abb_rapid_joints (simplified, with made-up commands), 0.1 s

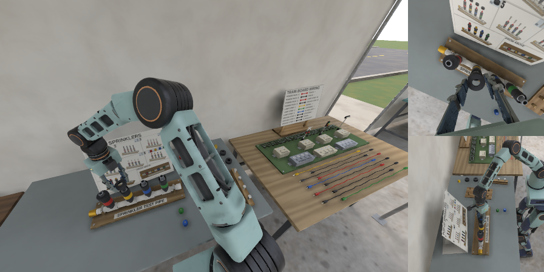R joints -17 41 33 86 -24 60 -168, 462 349 203, -1 0 -100, 69 -72 -1, 46. Torso joints 406. Base. Camera 1 106 754, 74 -27 -62, -34 -94 0
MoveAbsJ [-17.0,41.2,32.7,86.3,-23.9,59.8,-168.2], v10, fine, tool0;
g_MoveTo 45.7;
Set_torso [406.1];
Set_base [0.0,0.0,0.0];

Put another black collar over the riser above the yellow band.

MoveAbsJ [-16.9,41.2,32.7,86.8,-24.0,59.0,-168.0], v30, fine, tool0;
g_MoveTo 35.7;
Set_base [-0.1,-0.1,0.0];
